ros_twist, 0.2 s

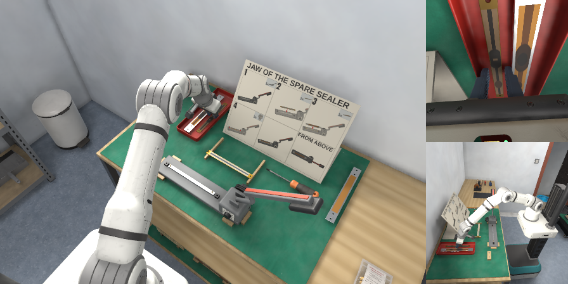R 771 234 30, 35 -3 -94, 5 100 -1, 25. Base. Camera 31 -288 978, 51 36 -78, 55 -84 -3

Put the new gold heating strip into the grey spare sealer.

twist: {linear: {x: -0.006, y: 0.002, z: 0.105}, angular: {x: 0.05, y: 0.01, z: -0.07}}
gripper: {position: 0.025}
cmd_vel: {linear: {x: 0.000, y: 0.000}, angular: {z: 0.00}}
